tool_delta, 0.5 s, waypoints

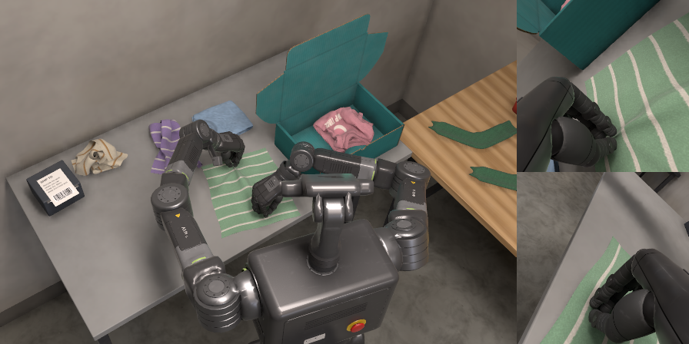R 74 1544 1005, -6 100 -3, -88 -7 -48, 0, tips 15 34 124, 21 49 125, 4 50 125, -12 48 122, -28 50 109. L -26 1544 1191, 6 100 3, -87 7 -48, 0, tips 14 -35 125, 21 -48 125, 4 -50 126, -12 -47 122, -28 -60 109. Base. Camera 1560, 3 80 60, 100 -3 0

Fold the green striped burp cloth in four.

R501500502500500500500t500509501i500498499m500497500r500500500l500499500 L500500502500500500501t506454475i497521488m502515493r500501500l501511500 B500500500
